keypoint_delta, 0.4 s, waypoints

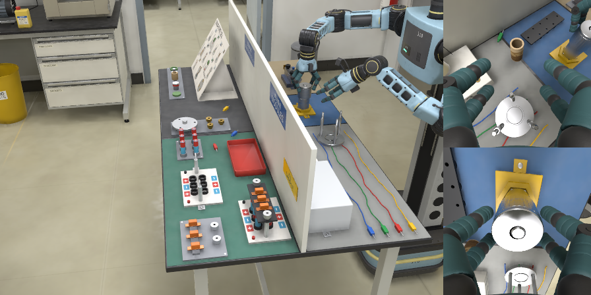R 348 861 1845, 0 100 0, 97 -1 23, 52, tips 19 -34 131, 19 34 131, -19 34 131, -19 -34 131. L 386 776 1612, -65 64 40, 52 0 86, 59, tips 19 38 131, 19 -38 131, -19 -38 131, -19 38 131. Base. Camera 980, -1 53 84, 100 2 0

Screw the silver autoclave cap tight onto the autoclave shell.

R500499500544501455455501546t500500500i500500500m500499500r500501500 L499500501501500499501500499t500500500i500500500m500499500r500500500 B500500500
